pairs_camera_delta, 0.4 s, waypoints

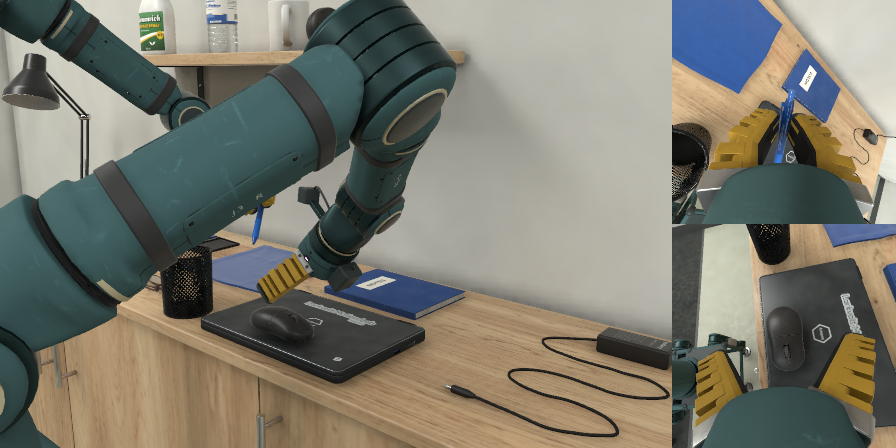R -56 88 966, -51 60 62, 68 -16 71, 87. L -132 -40 1147, 51 65 56, 86 -34 -39, 11. Camera 410, 0 -97 -23

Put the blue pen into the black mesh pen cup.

R: position x=-18 y=+23 z=+24 rotation rx=+0.0 ry=+0.3 rz=+0.0 | L: position x=-55 y=-20 z=-1 rotation rx=+19.3 ry=+7.8 rz=+4.5 grip=-1
